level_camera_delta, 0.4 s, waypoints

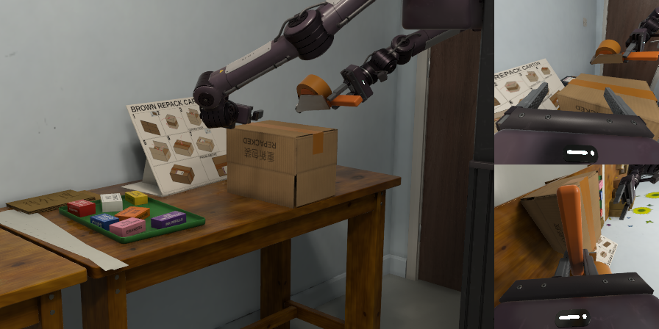R 268 250 2088, -78 57 -27, -51 -82 -28, 22. L -20 248 1898, 26 7 96, 95 16 -27, 110. Base. Camera 520, 0 21 98, 100 0 0

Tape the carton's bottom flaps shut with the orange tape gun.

R526585558530500474478 L506494501494517503500 B500500500
